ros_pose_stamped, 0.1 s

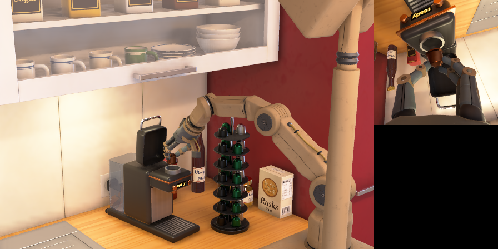R 592 81 1161, 63 6 -77, 11 98 17, 16, tips 0 -16 122, 10 18 123, -10 11 121. Camera -816 1157 1767, 75 -60 -28, -63 -78 0
pose: {position: {x: 0.5917, y: 0.0811, z: 1.1609}, orientation: {x: 0.078, y: 0.939, z: 0.062, w: 0.330}}
gripper: {position: 0.0158}
thumb: {thumb_x: 0.0000, thumb_y: -0.0155, thumb_z: 0.1218}
index: {index_x: 0.0097, index_y: 0.0183, index_z: 0.1233}
middle: {middle_x: -0.0097, middle_y: 0.0111, middle_z: 0.1211}

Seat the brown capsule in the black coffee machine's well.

pose: {position: {x: 0.5915, y: 0.0805, z: 1.1588}, orientation: {x: 0.078, y: 0.939, z: 0.062, w: 0.330}}
gripper: {position: 0.0013}
thumb: {thumb_x: 0.0000, thumb_y: -0.0083, thumb_z: 0.1194}
index: {index_x: 0.0097, index_y: 0.0078, index_z: 0.1203}
middle: {middle_x: -0.0097, middle_y: 0.0099, middle_z: 0.1207}
